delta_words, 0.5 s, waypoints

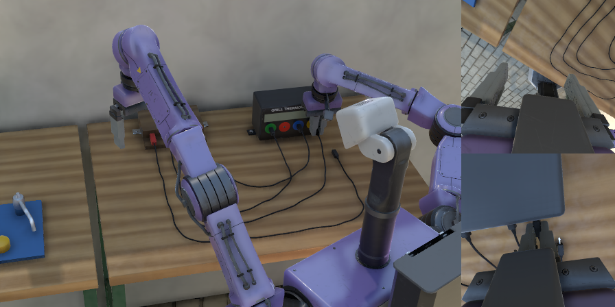R 266 1178 1737, -4 99 17, 97 0 23, 11. L -169 943 1360, 0 100 0, 80 0 61, 94. Base. Camera 1227, 2 59 81, 100 -3 0

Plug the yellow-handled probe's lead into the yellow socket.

R left 1 away 7 tipaway 0 close 11 L right 0 B500500500
